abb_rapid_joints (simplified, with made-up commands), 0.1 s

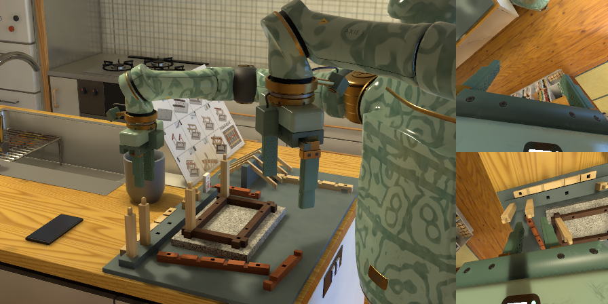R joints 83 62 -72 87 127 -122 -70, 486 -413 190, -1 1 -100, -69 -72 0, 31. L joints 137 29 -107 100 162 -109 100, 399 117 379, 0 0 -100, 0 100 0, 110. Torso joints 425. Base. Camera 771 872 732, -33 -88 -34, -94 35 1
T_ROB_R: MoveAbsJ [82.8,61.5,-71.7,86.5,127.0,-122.2,-70.4], v10, fine, tool0;
T_ROB_R: g_MoveTo 31.3;
T_ROB_L: MoveAbsJ [136.9,29.0,-107.4,100.3,162.5,-108.9,100.3], v10, fine, tool0;
T_ROB_L: g_MoveTo 110.0;
Set_torso [425.5];
Set_base [0.0,0.0,0.0];

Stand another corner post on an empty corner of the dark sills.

T_ROB_R: MoveAbsJ [80.5,60.6,-71.2,85.7,123.8,-119.3,-72.3], v150, fine, tool0;
Set_base [0.2,0.0,0.0];
